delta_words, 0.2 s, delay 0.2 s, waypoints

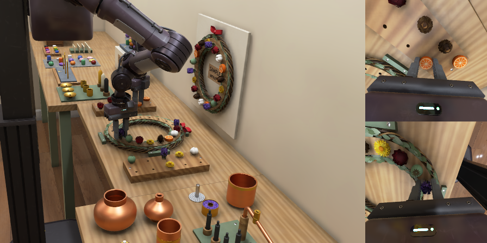R -182 621 1274, 0 100 0, -83 0 -56, 24. L -154 625 1613, 0 100 0, 48 0 88, 31. Base. Camera 664, 3 40 92, 100 -7 0

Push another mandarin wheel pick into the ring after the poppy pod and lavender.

R down 12 tipaway 0 close 24 L right 0 tipaway 0 close 31 B500500500
